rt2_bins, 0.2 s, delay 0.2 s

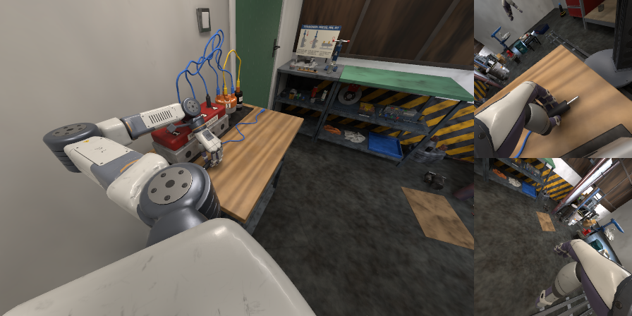R 574 -116 138, 0 0 -100, 100 0 0, 96, tips 15 -12 123, 21 106 124, 4 106 125, -13 107 122, -28 104 102. L 189 545 15, -9 -2 -100, -51 86 3, 15, tips 15 -32 124, 22 -62 126, 4 -61 124, -13 -56 122, -28 -58 109. Base. Head 64 43. Camera 86 74 482, 32 65 -69, 90 -44 0

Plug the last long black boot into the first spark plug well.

0 128 128 128 128 128 128 0 128 128 128 128 128 128 128 128 128 128 128 128 128 128 128 129 129 150 133 130 133 255 128 128 128 128 128 128 128 128 128 128 128 128 128 128 128 128 128 128 128 128
